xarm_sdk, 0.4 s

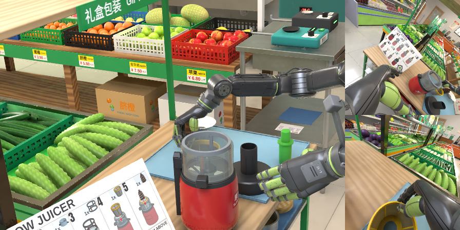R 588 -282 108, 4 35 -93, 99 -11 0, 1, tips 15 38 125, 21 53 126, 4 55 125, -13 51 121, -27 53 109. L 333 285 346, 15 -88 -45, -89 -32 32, 96, tips 15 12 123, 21 -106 124, 4 -106 125, -13 -107 122, -28 -104 102. Base. Camera 453 1290 905, 10 -91 -40, -99 -8 -6
right.set_servo_cartesian([588.3, -282.1, 107.8, -179.9, -20.9, 83.5])
right.set_gripper_position(7)
right.move_thumb(15.4, 38.4, 124.7)
right.move_index(21.1, 53.2, 126.2)
right.move_middle(4.3, 55.3, 124.9)
right.move_ring(-12.5, 51.5, 121.4)
right.move_little(-27.2, 53.2, 109.1)
left.set_servo_cartesian([333.1, 284.6, 346.4, 144.1, -56.4, -39.4])
left.set_gripper_position(850)
left.move_thumb(15.0, 12.0, 123.1)
left.move_index(21.1, -105.7, 124.2)
left.move_middle(4.0, -106.2, 125.3)
left.move_ring(-12.5, -106.9, 121.5)
left.move_little(-28.1, -104.4, 102.2)
base.move(0.0, 0.0, 0.0)

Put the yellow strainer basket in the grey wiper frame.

right.set_servo_cartesian([588.3, -282.3, 123.6, -179.8, -20.9, 83.4])
right.set_gripper_position(0)
right.move_thumb(21.3, 80.3, 99.0)
right.move_index(19.1, 27.6, 112.6)
right.move_middle(4.3, 43.9, 119.7)
right.move_ring(-12.5, 48.1, 121.4)
right.move_little(-27.2, 50.2, 109.1)
left.set_servo_cartesian([333.1, 284.4, 346.4, 144.0, -56.4, -39.3])
left.move_thumb(15.0, 11.9, 123.1)
left.move_index(21.1, -105.6, 124.2)
base.move(-0.2, 0.0, 0.0)
